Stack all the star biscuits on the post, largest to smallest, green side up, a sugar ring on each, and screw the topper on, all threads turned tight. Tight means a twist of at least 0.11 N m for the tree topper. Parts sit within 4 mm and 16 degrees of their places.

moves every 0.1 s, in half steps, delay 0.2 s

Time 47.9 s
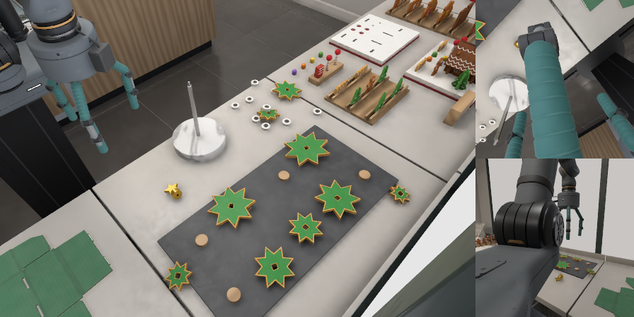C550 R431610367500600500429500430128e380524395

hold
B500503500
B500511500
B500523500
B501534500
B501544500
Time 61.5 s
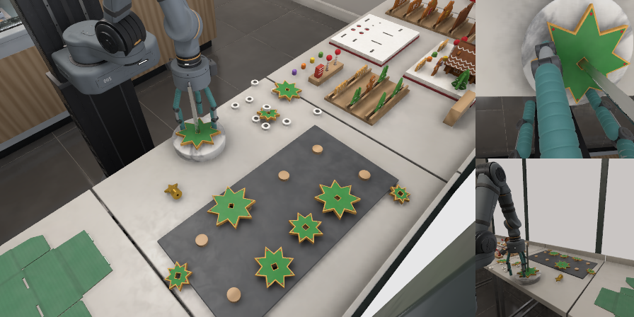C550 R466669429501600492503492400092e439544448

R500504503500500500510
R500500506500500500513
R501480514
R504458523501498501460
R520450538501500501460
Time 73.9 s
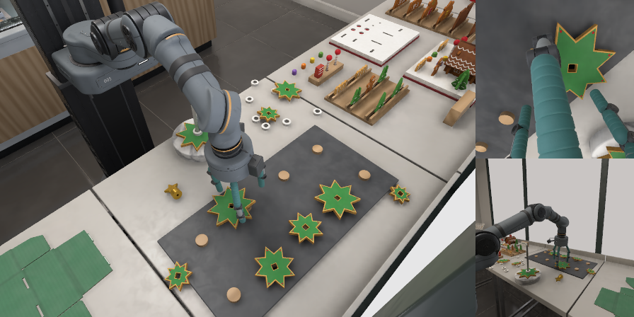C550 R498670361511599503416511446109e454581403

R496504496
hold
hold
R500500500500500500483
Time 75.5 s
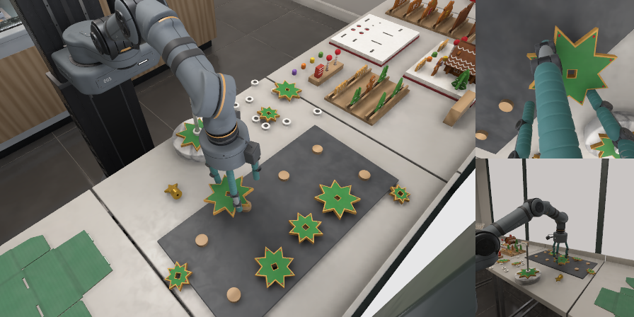C550 R495659364511599502417511445094e452574406

R463426569499488507500
R463426572499488507500
R464426573502488507500e474452569
R466426572502486507500
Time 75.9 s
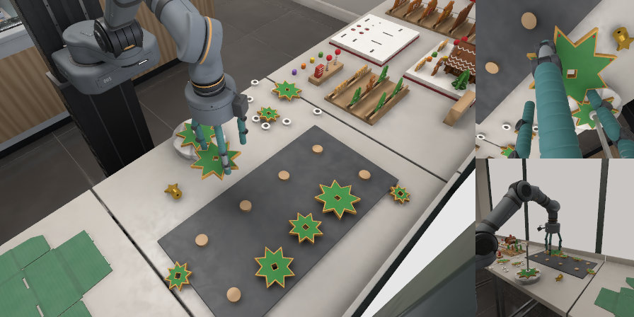C550 R488642379508600501422507438094e446557420

R464428571499486507500
R463430572499488507500
R460438578500488508500
R462450579502488507500
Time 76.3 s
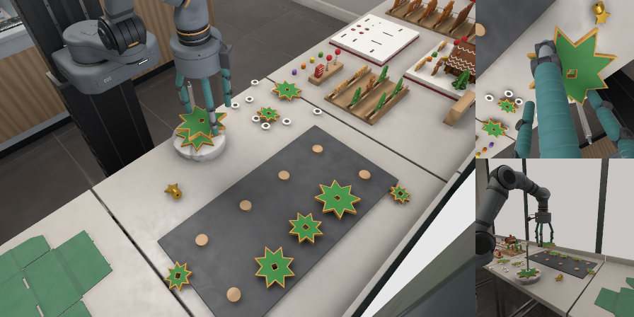C550 R480626394505600499428503430094e438547436

R471472563500490506500
R480490539
R491500519502498504500
hold
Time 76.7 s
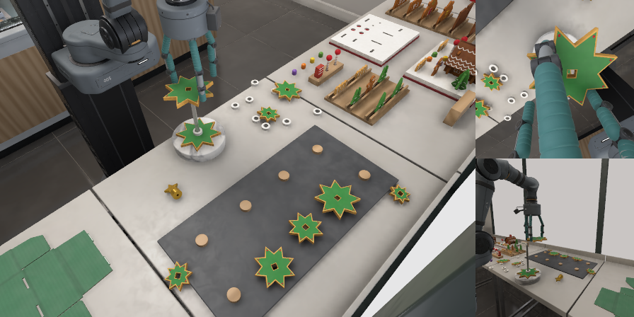C550 R473617409502600498434500425094e430541450

hold
hold
R498502534503502500500
R497508565503504500500
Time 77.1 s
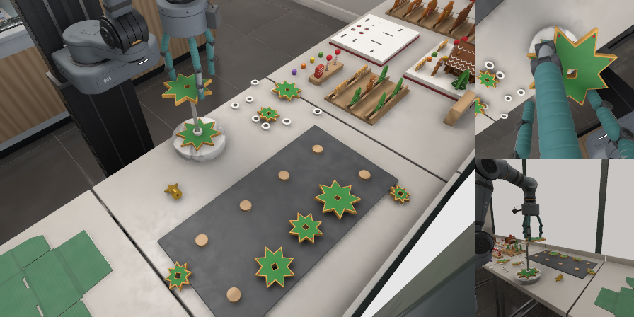C550 R472617410500600499434500425094e429541452

R496510560
R497510535
R498508514501502501500
R500506506
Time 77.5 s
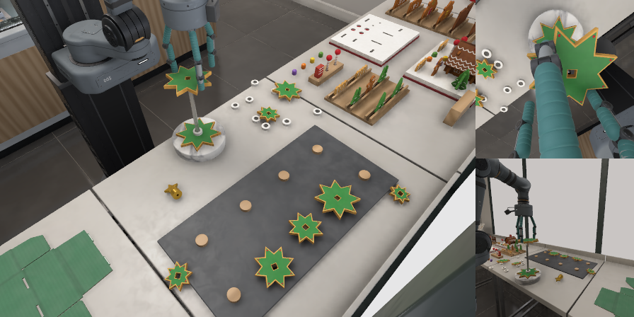C550 R471619422500600500433500426094e426540459

R500512506
R500520503
R500522500
R500520500
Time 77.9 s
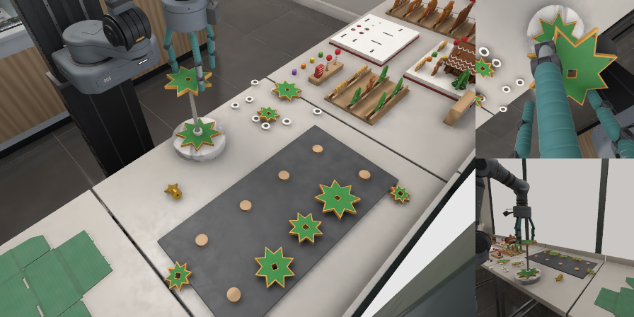C550 R471622423500600501432500426094e426540460

R500512500
hold
hold
hold
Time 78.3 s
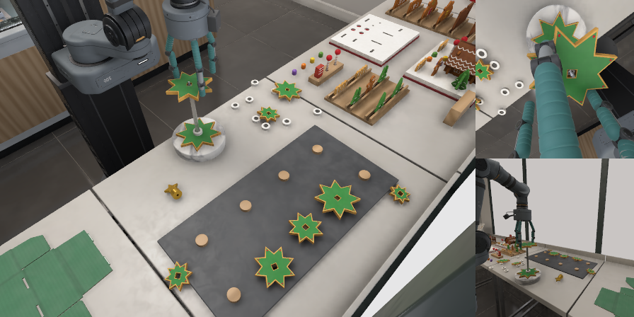C550 R471625423500600501432500426094e427540459

R500516500496500504500
R500536500493500507500
R500558500490500507500
R500570500490500507500
R500576500492500509507
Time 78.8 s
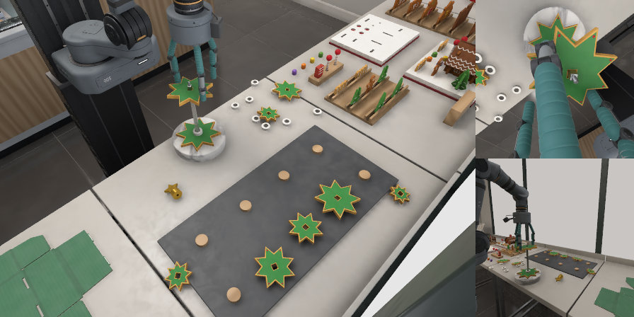C550 R471633423496600496432494427095e430540460

R500580500493498507500
R500578500493498507500
R500576500492500509500
R500568500492500509500
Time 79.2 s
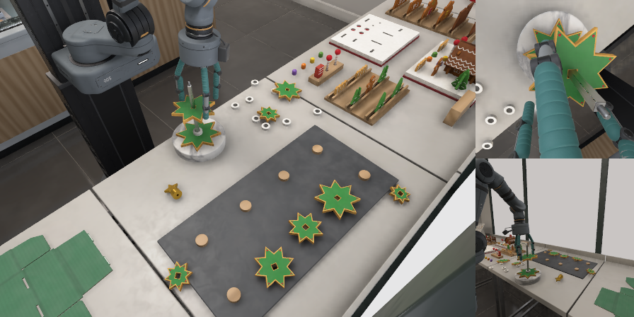C550 R471649423490599489433485427095e439543458

R500558500493498507500
R500544500
R501532501
R500522500
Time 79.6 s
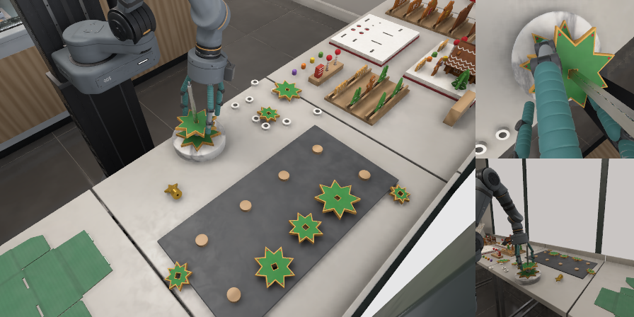C550 R471661423484597484434478428096e448546457

R500514500500500500500
R500506500
hold
hold
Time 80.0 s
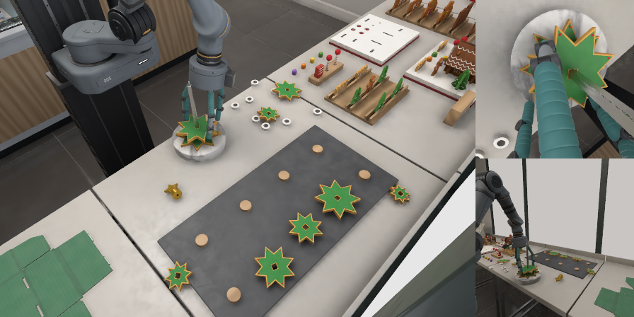C550 R471665423484597484434478428095e451548455

R501504501500500500510
R504500504500500500514
R512476514
R522450526501498499460
R537454548504494496460
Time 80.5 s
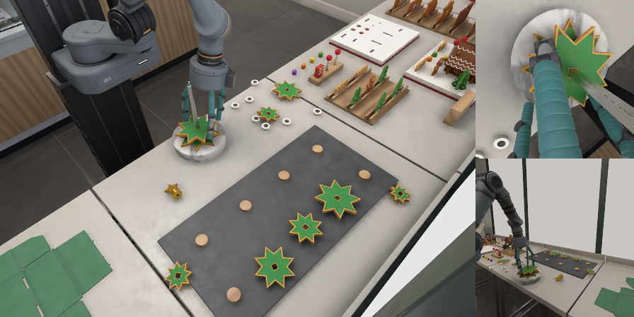C550 R472665423484597484434477428105e450548457

R551474569508490494460
R558500584511486491460
R558520590514484488460
R556528590517482488460
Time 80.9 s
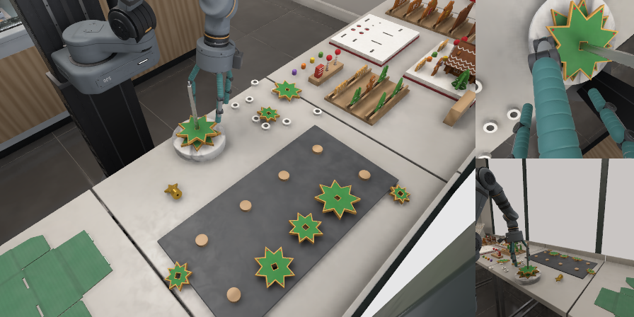C550 R479657433488598486437482425099e448546463

R553526587517482488462
R542520566512486490500
R527514541508492491500
R512506519
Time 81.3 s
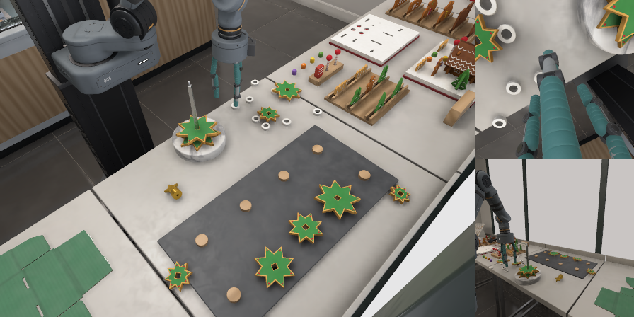C550 R491662453497600496446495416064e453547469

R503502506
hold
hold
R501522501
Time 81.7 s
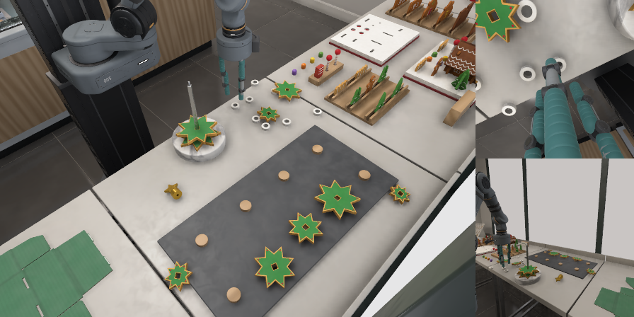C550 R495663459500600499449499414044e455548470

R502544504
R502546504
R501536501
R500524500
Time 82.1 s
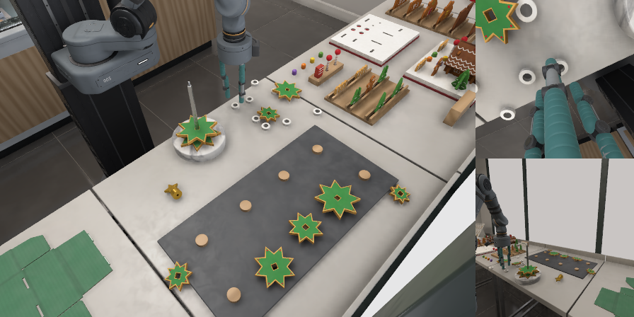C550 R495668459500600499449500414044e458550469

R500514500501500499500
R497508497
R497502494
R498500496
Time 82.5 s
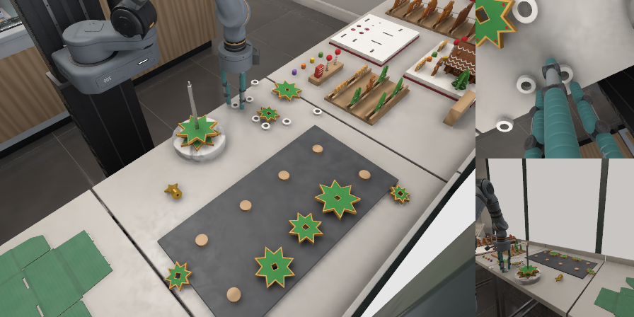C550 R495674460501600500449500414044e462552468

hold
hold
R500500500500500500482
hold
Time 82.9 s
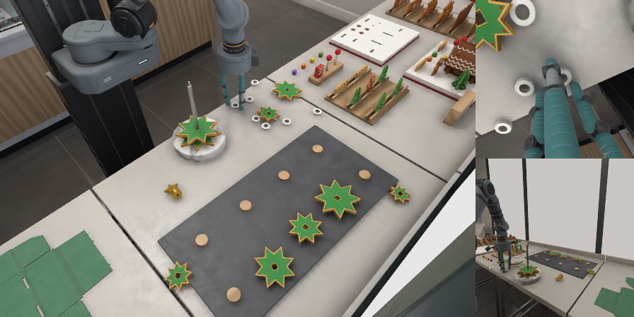C550 R495675459501600500449500414044e462552468

hold
hold
hold
hold
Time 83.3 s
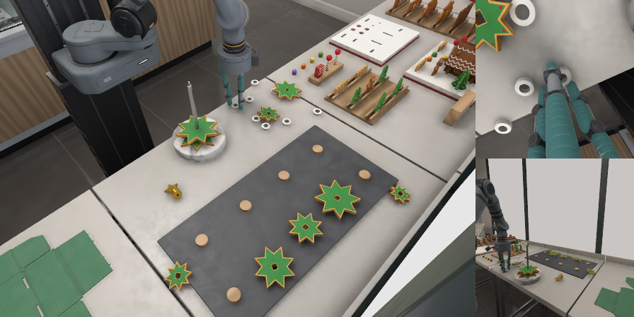C550 R495675459501600500449500414032e462552468

hold
hold
R500500500500500500506
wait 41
R500494500
R500466500
R498434496
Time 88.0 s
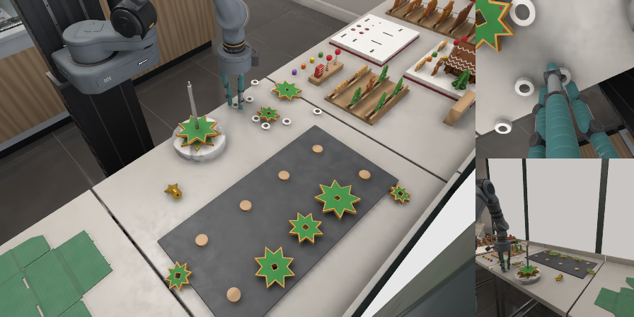C550 R495675459501600500449500414031e462552468

R490416485
R481410471e435470505
R470412456
R464414447
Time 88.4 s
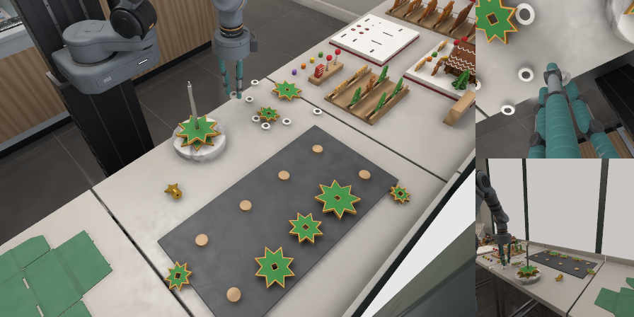C550 R493657455502600500449501414031e449545469

R461416442
R460416441
R461416442
R463416443
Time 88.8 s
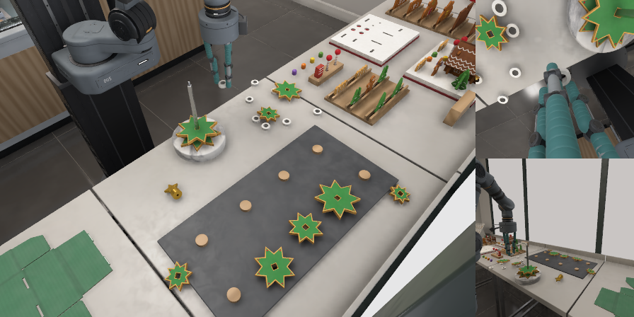C550 R485638443502600500449501414031e435541467

R463416440
R461418439500500503500
R455434434
R454454429
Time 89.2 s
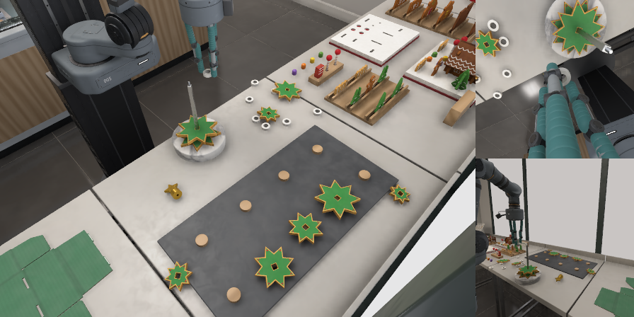C550 R478622432502600500449501414031e428540464

R463486440
R475510460
R488512481
hold
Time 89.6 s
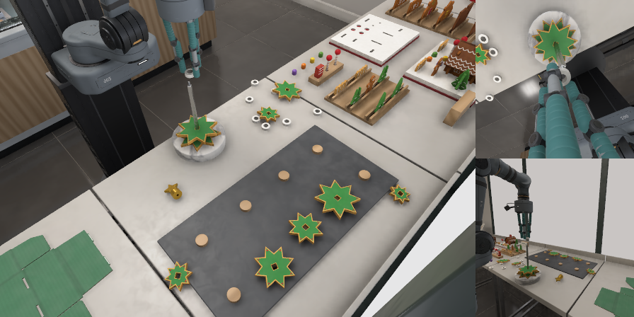C550 R469614419501600500449501414031e424540458

hold
hold
R499508507501500499500
R498516511501500496500
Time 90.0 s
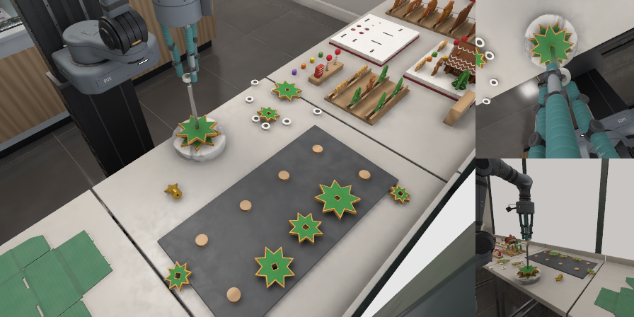C550 R468615418500600500449500414031e424540457

R498514511501500496500
R497508509
R499514504501500499500
R501522501
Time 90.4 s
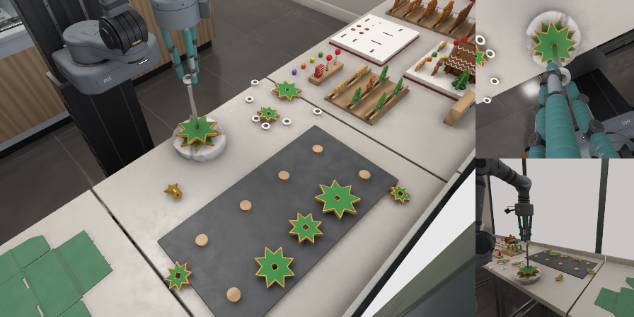C550 R468618420503600501449502414031e422540458

R500524500
R500520500
R500512500
hold
